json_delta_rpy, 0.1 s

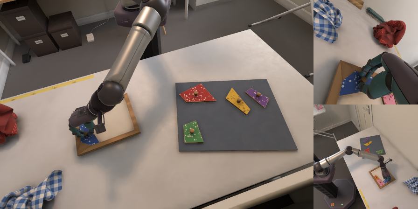R 768 -49 33, 13 -18 -97, 26 -94 21, 13, tips 14 31 124, 24 58 125, 6 60 124, -10 43 56, -22 42 51. Camera 982 320 614, -53 -17 -83, -17 98 -9

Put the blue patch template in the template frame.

{"arm": {"grip": 0.24, "ring": {"ring_x": 0.0, "ring_y": -0.6, "ring_z": 2.2}, "little": {"little_x": 0.0, "little_y": -0.1, "little_z": 1.1}}}
